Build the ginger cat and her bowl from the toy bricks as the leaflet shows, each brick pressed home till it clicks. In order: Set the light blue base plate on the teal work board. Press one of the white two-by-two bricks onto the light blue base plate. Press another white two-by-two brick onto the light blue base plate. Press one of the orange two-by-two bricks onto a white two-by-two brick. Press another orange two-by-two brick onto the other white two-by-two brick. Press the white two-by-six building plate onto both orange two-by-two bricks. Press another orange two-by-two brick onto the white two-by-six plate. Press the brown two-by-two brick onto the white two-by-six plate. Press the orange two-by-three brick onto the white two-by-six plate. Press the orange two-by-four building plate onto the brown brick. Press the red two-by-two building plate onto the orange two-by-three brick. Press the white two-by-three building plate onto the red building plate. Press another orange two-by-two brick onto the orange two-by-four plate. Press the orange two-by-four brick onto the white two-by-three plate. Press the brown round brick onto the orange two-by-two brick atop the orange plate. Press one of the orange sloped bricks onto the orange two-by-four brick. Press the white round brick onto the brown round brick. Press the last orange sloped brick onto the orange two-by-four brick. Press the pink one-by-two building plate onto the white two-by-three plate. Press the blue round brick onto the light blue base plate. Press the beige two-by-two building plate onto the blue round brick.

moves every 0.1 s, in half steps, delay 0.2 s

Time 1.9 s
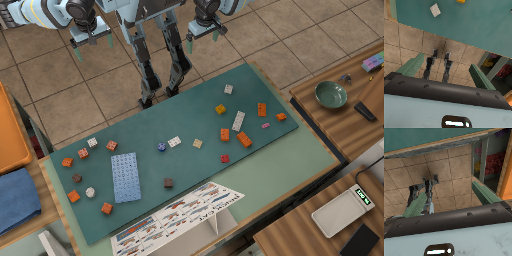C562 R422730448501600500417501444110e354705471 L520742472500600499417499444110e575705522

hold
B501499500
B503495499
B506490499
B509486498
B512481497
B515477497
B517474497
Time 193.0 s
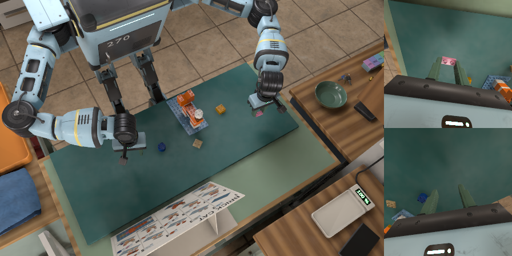C562 R455780369500600500401500489049e379721373 L572776420501600500409501458031e576718497

L390468529500496502500
L390468529502496502500
L390468529502494502500
L390468527500494502500
L390468527500496500500e489486463
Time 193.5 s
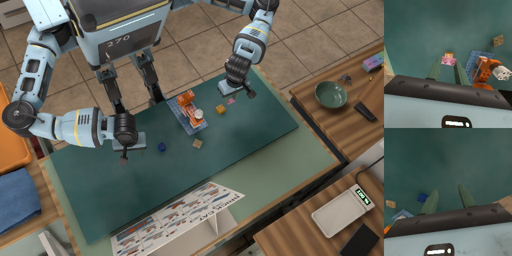C562 R455780369500600500401500489049e379721373 L542767428500600500412500453031e577716497

L388468529502496500500e484482451
L390470529502494502500
L396478528500494502500
L402492526500496502500
L423514520
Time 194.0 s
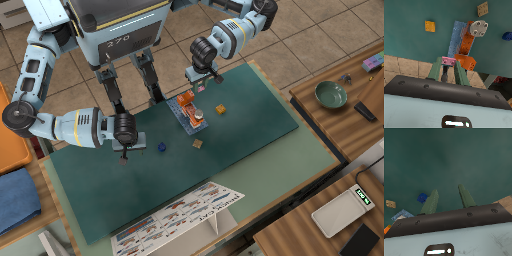C562 R455780369500600500401500489049e379721373 L512759436501600500414500449031e572712483

L449534514500498500500
L471548508
L484552503
L492546503
L498534500
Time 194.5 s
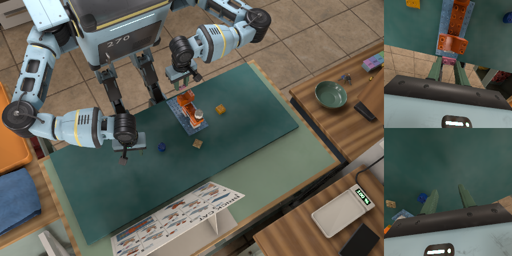C562 R455780369500600500401500489049e379721373 L499768439501600500415501447031e567719475

L500518500
hold
hold
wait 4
L502506498500498502500
L506510496498498504500
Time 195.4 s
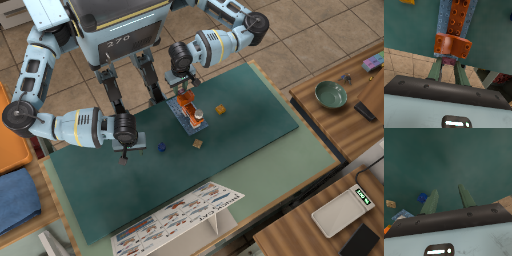C562 R455780369500600500401500489049e379721373 L499773439500600500415500447031e566721475

L508512493498500504500
L509514491498500504500
L507512491
L504510494
hold
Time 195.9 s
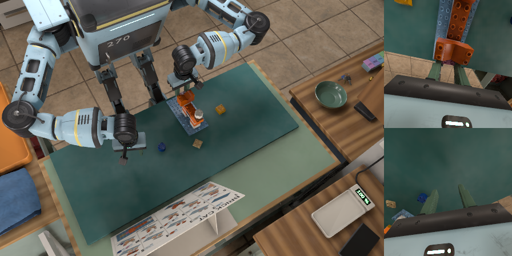C562 R455780369500600500401500489049e379721373 L501776437497600499415497447031e568723478

L500504498
L502506498
hold
L502510498
L500516500
L500518500
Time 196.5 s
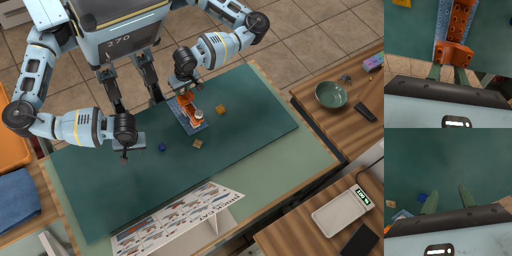C562 R455780369500600500401500489049e379721373 L501777437497600499415496447031e568724479

L502518500
L502516498500500502500
hold
hold
hold
